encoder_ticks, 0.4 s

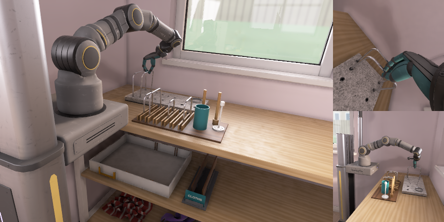R joints 3 59 -13 52 56 83 -117, 597 44 150, 9 13 -99, -2 99 13, 2, tips 13 32 104, 18 46 103, 3 46 103. Torso joints 585. Base. Camera -438 -476 388, 87 34 -37, 39 -92 6
2082,2714,1900,2640,2688,2988,711,2,13,32,104,18,46,103,3,46,103,585,0,0,2048

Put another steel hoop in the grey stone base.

2075,2707,1902,2665,2692,2967,709,0,13,39,102,18,43,101,3,44,102,585,0,0,2048
